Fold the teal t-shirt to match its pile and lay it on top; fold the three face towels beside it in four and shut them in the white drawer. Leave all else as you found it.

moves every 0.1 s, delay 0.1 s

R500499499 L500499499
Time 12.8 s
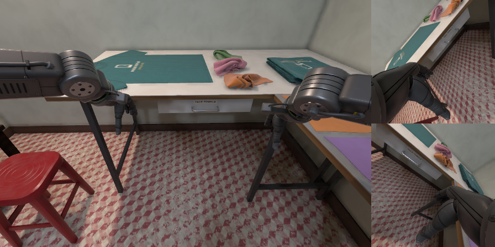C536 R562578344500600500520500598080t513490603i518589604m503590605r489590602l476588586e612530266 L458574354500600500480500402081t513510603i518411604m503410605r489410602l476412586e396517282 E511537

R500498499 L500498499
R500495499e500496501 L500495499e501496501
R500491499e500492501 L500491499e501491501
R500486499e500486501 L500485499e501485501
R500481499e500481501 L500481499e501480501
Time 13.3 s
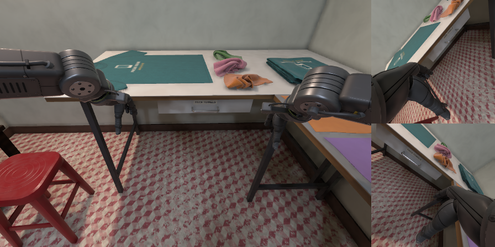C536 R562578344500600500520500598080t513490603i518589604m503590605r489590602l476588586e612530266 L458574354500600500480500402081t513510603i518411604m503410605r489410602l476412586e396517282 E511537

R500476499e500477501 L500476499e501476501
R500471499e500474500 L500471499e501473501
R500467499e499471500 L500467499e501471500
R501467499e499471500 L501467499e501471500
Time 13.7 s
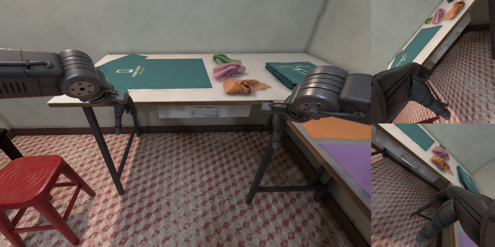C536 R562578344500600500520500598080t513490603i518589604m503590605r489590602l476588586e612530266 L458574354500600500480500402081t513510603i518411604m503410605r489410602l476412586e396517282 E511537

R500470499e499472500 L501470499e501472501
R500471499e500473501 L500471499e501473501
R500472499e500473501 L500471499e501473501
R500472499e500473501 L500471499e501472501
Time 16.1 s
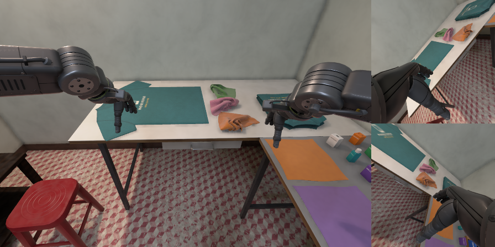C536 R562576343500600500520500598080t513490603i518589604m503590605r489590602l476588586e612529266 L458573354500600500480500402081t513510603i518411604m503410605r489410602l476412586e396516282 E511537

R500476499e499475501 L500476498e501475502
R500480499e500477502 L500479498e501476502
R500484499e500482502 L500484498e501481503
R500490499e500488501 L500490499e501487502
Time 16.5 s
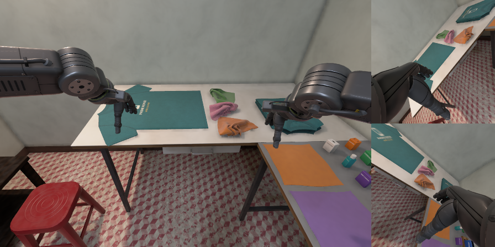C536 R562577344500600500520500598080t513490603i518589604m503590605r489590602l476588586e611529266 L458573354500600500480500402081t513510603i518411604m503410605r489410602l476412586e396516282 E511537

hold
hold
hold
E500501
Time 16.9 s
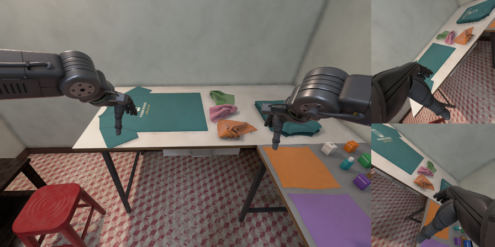C536 R562578344500600500520500598080t513490603i518589604m503590605r489590602l476588586e612530266 L458575354500600500480500402081t513510603i518411604m503410605r489410602l476412586e396517282 E511537

E495514
E485542
E473575
E465598
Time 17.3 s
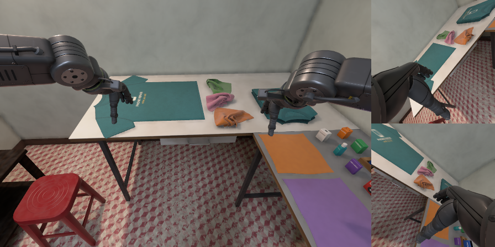C542 R558576347500600500517500599080t513490603i518589604m503590605r489590602l476588586e610528271 L453572354500600500483500401081t513510603i518411604m503410605r489410602l476412586e395515279 E509542

E464602
E470585
E481553
hold
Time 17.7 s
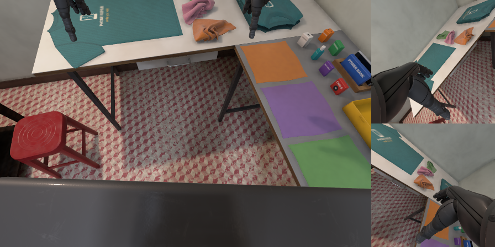C565 R541569359500600500502500600080t513490603i518589604m503590605r489590602l476588586e603521292 L436566351500600500498500400081t513510603i518411604m503410605r489410602l476412586e389508269 E501566

hold
hold
hold
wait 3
B504502501
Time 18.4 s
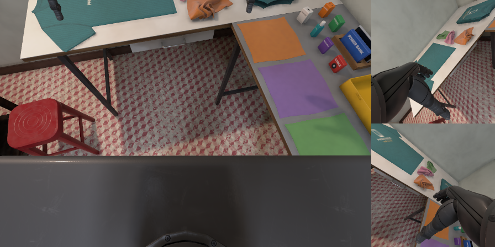C569 R538569361500600500500500600080t513490603i518589604m503590605r489590602l476588586e602520295 L434565351500600500500500400081t513510603i518411604m503410605r489410602l476412586e388507268 E500569

B510504503
B516507504
L499501502 B522510506
R499500501 B528513507
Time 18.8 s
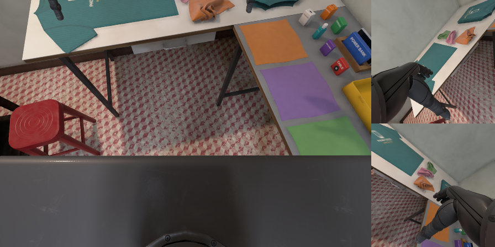C568 R538568362500600500500500600080t513490603i518589604m503590605r489590602l476588586e601520297 L434565351500600500500500400081t513510603i518411604m503410605r489410602l476412586e388507269 E500569

B534515509
B539518510
B543520512
B546521513
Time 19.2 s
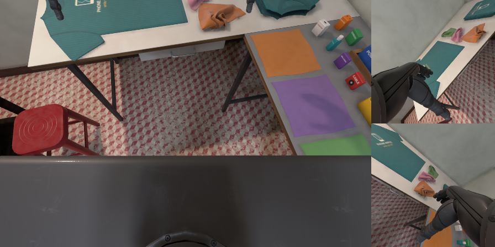C568 R538568362500600500500500600080t513490603i518589604m503590605r489590602l476588586e602520296 L434565351500600500500500400081t513510603i518411604m503410605r489410602l476412586e388507269 E500569

B550523513
B553524514
B555525515
B556526515
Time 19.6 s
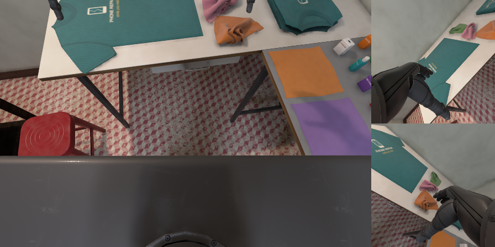C569 R538568361500600500500500600080t513490603i518589604m503590605r489590602l476588586e602520296 L434565351500600500500500400081t513510603i518411604m503410605r489410602l476412586e388507268 E500569

B557526515
B557526515
B556526515
B554525514
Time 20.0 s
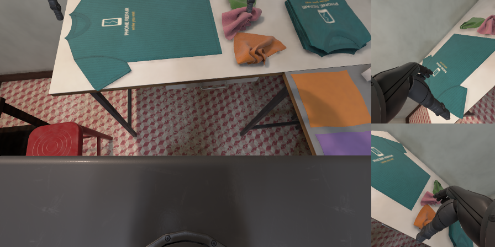C569 R538568361500600500500500600080t513490603i518589604m503590605r489590602l476588586e602520295 L434565351500600500500500400081t513510603i518411604m503410605r489410602l476412586e388507268 E500569

B552524514
B549523514
B546521513
B542519511
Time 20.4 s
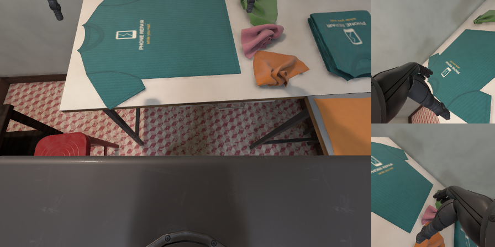C569 R538568361500600500500500600080t513490603i518589604m503590605r489590602l476588586e602520295 L434565350500600500500500400081t513510603i518411604m503410605r489410602l476412586e388507267 E500569

B537517509
B532514508
B526512507
B521509506
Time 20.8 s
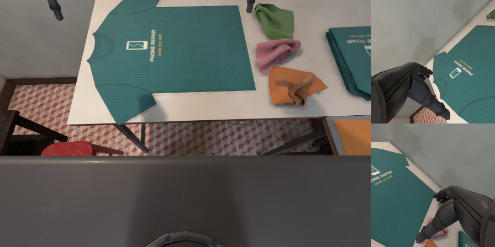C569 R538568361500600500500500600080t513490603i518589604m503590605r489590602l476588586e603520294 L434565350500600500500500400081t513510603i518411604m503410605r489410602l476412586e388507267 E500569

B515506504
B508504502
hold
hold
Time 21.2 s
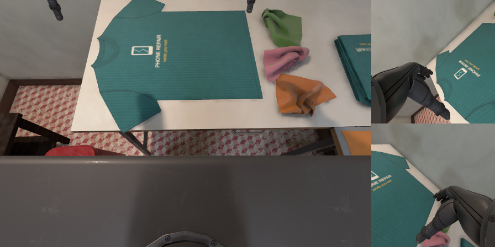C569 R538568361500600500500500600080t513490603i518589604m503590605r489590602l476588586e603520294 L434565350500600500500500400081t513510603i518411604m503410605r489410602l476412586e388507266 E500569

hold
hold
hold
hold
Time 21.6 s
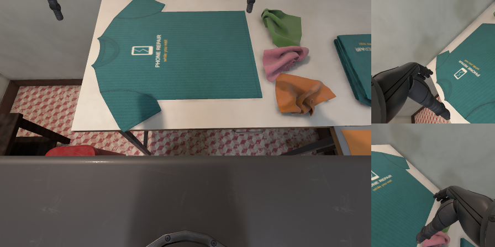C568 R538568361500600500500500600080t513490603i518589604m503590605r489590602l476588586e602520296 L434565351500600500500500400081t513510603i518411604m503410605r489410602l476412586e388507268 E500569

hold
hold
E500499
E486489
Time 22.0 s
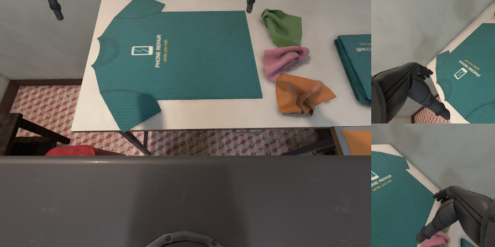C569 R538568361500600500500500600080t513490603i518589604m503590605r489590602l476588586e602520295 L434565351500600500500500400081t513510603i518411604m503410605r489410602l476412586e388507268 E500569

E459468
E429445
E412431
E416434
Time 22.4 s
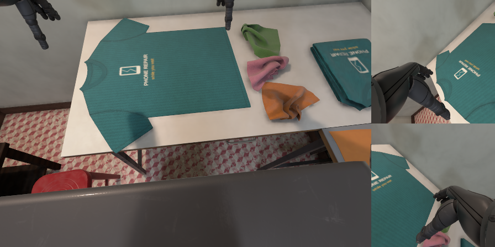C562 R521570363500600500486500599080t513490603i518589604m503590605r489590602l476588586e593521307 L419566338500600500514500401081t513510603i518411604m503410605r489410602l476412586e385509250 E492562

E441454
hold
hold
hold
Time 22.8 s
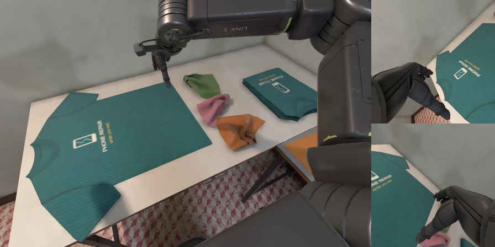C549 R483574360500600500458500591080t513490603i518589604m503590605r489590602l476588586e568525327 L392570306500600500542500409081t513510603i518411604m503410605r489410602l476412586e386512212 E475549

hold
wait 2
E501500
E515502
E541505
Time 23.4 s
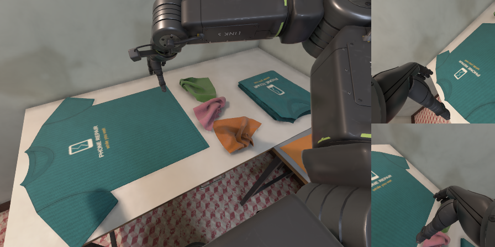C548 R481574360500600500457500590080t513490603i518589604m503590605r489590602l476588586e567525328 L391570305500600500543500410081t513510603i518411604m503410605r489410602l476412586e386513210 E474549

E571508
E588510
E584509
E559507
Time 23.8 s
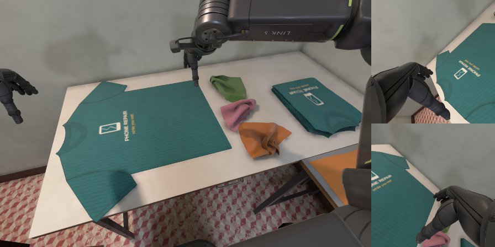C550 R513573361500600500480500598080t513490603i518589604m503590605r489590602l476588586e588525309 L412570330500600500520500402081t513510603i518411604m503410605r489410602l476412586e384512239 E488550

hold
hold
hold
hold
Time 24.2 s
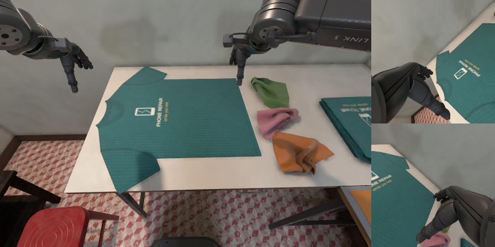C551 R538573356500600500500500600080t513490603i518589604m503590605r489590602l476588586e602524291 L434569346500600500500500400081t513510603i518411604m503410605r489410602l476412586e388512263 E500552

hold
hold
R504508499t500501501i500499501m500498500r500498500l500499501 L498508500t500499500i500501500m500502500r500502500l500501501
R508518499t500507501i500493501m500493500r500493500l500495503 L496518501t500493501i500507501m500507500r500507500l500505503
R514531499t500511501i500488501m500488500r500488500l500491504 L493532503t500488501i500512501m500512500r500512500l500509504
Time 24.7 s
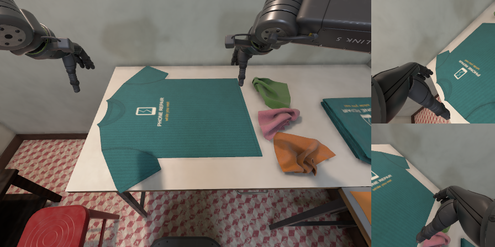C551 R539574356500600500500500600080t513491604i518587605m503588605r489588602l476587586e602525290 L434571346500600500500500400081t513509604i518412605m503412605r489411602l476413586e388512264 E500552

R519540499t500507501i500490500m500488500r500488500l501491504 L490543504t500492501i500512501m500512500r500512500l501509504
R522547499t500505500m500495500r500495500l501493503 L489549505t500495500i500505500m500505500r500505500l501507503
R523549499500499500500t500505500i500500499m500496500r500496500 L488552505t500497500i500500499r500504500
R523550499i500499500r500498500 L488552505t500491500i500503500m500501500
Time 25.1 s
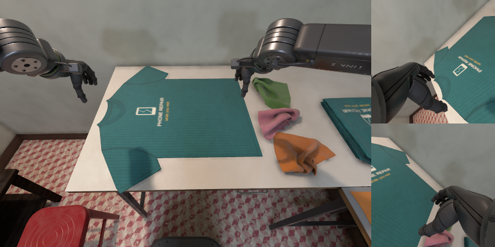C551 R545588356500600500500500600063t513500605i518575606m503577605r490577602l477577591e606531289 L430585348500600500500500400063t513499605i518424606m503423605r490423602l477423591e387516267 E500552

R523550499t500504500i500498500e510522496 L487553504500499500500t500498500i500502500m500502500
R523550499t500512500i500492500m500496500 L487552504t500493500i500505500m500503500
R523550499t500503500i500499500m500499500 L487552505t500501500i500499500
R523549499t500498500i500502500 L488552505i500499500m500501500
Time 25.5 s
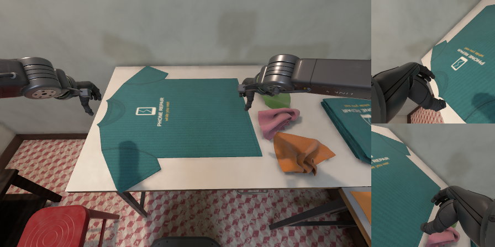C551 R553605357500600500500500600050t513509605i518571606m503573605r490575602l477576591e610539287 L426603350500600499500499400054t513493605i518427605m503425605r490425602l477424591e386523272 E500552

R523550498m500502500 L488553505
R523549498m500501500 L487552505e504524519
R523550498 L487552504501499500500e508522522
R523549499 L487552504e511522524
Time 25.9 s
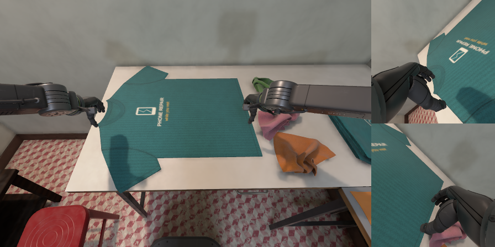C551 R561622356500600499500501600056t513505605i518574606m503574605r490575602l477576591e613547286 L422621352500600499500499400057t513495605i518426605m503426605r490425602l477424591e387531278 E500552

R522548499500499500500 L489551505e522513532
R519542499 L491544505501500500500e534501539
R515532499 L493533503e545492543
R509519499501500500500 L496519500e538489532
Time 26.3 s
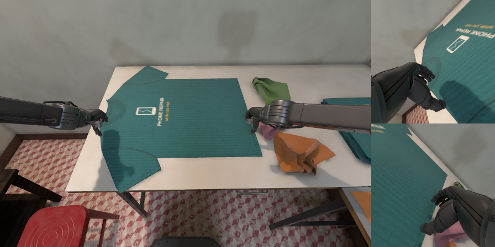C551 R568638356500600499499501600056t513505605i518574606m503574605r490575602l477576591e613554286 L418638355500600500501500400057t513495605i518426605m503426605r490425602l477424591e393536288 E500552

R505509498
hold
hold
R499499499 L499499500500500500500
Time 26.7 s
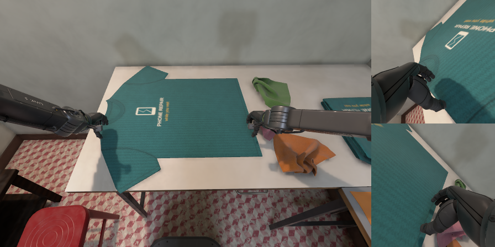C551 R569642356500600500499500600056t513505605i518574606m503574605r490575602l477576591e613557285 L417641354500600500501500400057t513495605i518426605m503426605r490425602l477424591e402533295 E500552

hold
hold
hold
hold
L500499498
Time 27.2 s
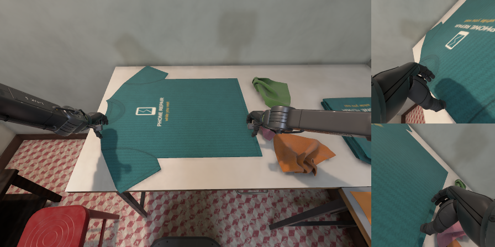C551 R569642356500600500499500600056t513505605i518574606m503574605r490575602l477576591e613557285 L417641355500600500501500400057t513495605i518426605m503426605r490425602l477424591e402533296 E500552

R500498498 L500499498
L500499498
hold
hold
hold
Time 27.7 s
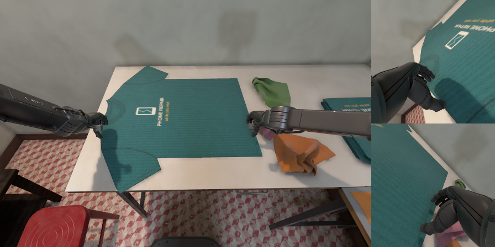C551 R569641356500600500499500600056t513505605i518574606m503574605r490575602l477576591e613557285 L417641354500600500501500400057t513495605i518426605m503426605r490425602l477424591e402533296 E500552

R500490499 L500490499
R500479499 L500479499e499485494
R500464499 L500464499e499474489
R499453499 L500453498e499466484
R499446499 L500446499e503460482
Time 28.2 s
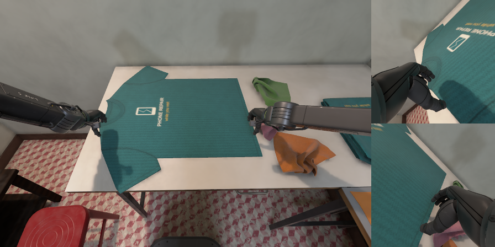C552 R569636356500600500499500600056t513505605i518574606m503574605r490575602l477576591e614554284 L417636354500600500501500400057t513495605i518426605m503426605r490425602l477424591e401529293 E500552

R499445500 L500445499e507459482
R500453500 L500452500e510464485
R500463500 L500463500e510472489
R500478499 L499477499e508483495
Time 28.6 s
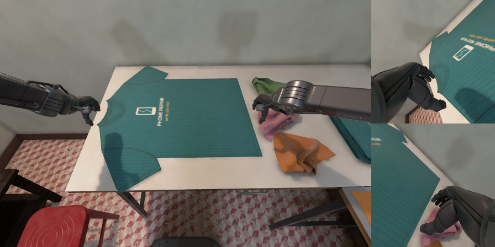C551 R569618357500600500499500600056t513505605i518574606m503574605r490575602l477576591e617546280 L417618355500600501501501400057t513495605i518426605m503426605r490425602l477424591e402515287 E500552

Le506491499
R500496499
L500499499500499500500
hold
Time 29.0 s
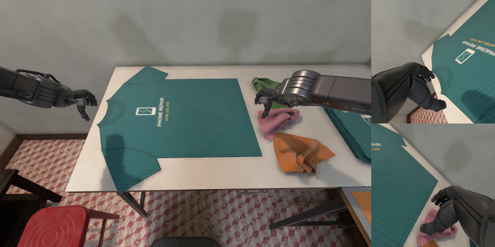C551 R569613357500600500499500600056t513505605i518574606m503574605r490575602l477576591e617544279 L417613355500600500501500400057t513495605i518426605m503426605r490425602l477424591e404511285 E500552

hold
hold
L498499499
L491497498501498501500
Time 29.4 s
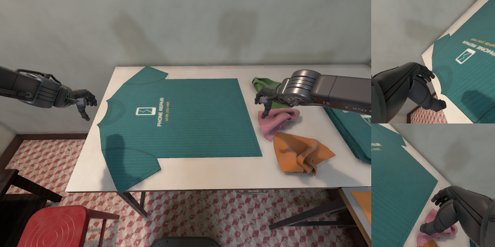C551 R569613357500600500499500600056t513505605i518574606m503574605r490575602l477576591e617544279 L417613355500600500502500400057t513495605i518426605m503426605r490425602l477424591e404511285 E500552

L477493496502494503500e490500490
L459488491504488505500
L442485484505483506500
L431484476506479506500e468502460
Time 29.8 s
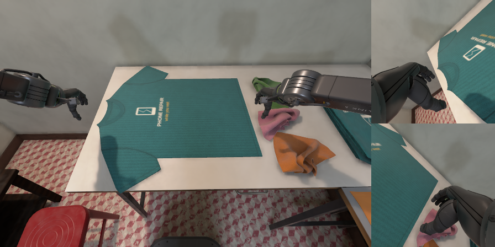C551 R569613356500600500499500600056t513505605i518574606m503574605r490575602l477576591e617544279 L408610353496600503510503401057t513495605i518426605m503426605r490425602l477424591e401510282 E500552

L427486468506477504500e463507452
L429489462505476501500e462513446
L438495460504478498500e463519444
L452501461503481494500e465528444
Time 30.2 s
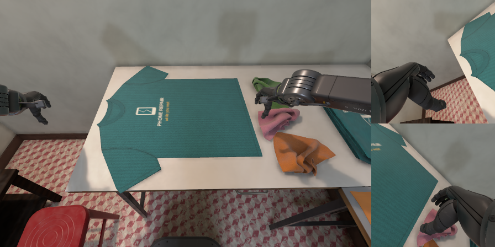C551 R569612357500600500499500600056t513505605i518574606m503574605r490575602l477576591e618544279 L383605344492599508536511407057t513495605i518426605m503426605r490425602l477424591e389512266 E500552

L466508466504485490500e468536447
L480514474504489488500e472544453
L492521482503494488500e476551461
L504526490502498489500e481556472
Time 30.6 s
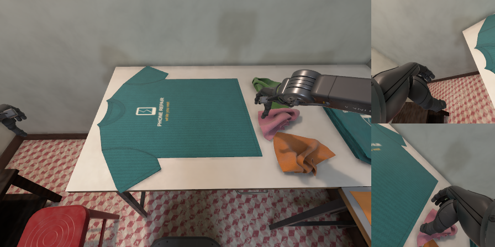C551 R569613357500600500499500600056t513505605i518574606m503574605r490575602l477576591e618544280 L372608333501599512552510415057t513495605i518426605m503426605r490425602l477424591e378522247 E500552

L515529498500501492500e485560482
L526530506498505494500e490559496
Re498497502 L537528515496509496500e493556508
L545523522496513498500e499552519
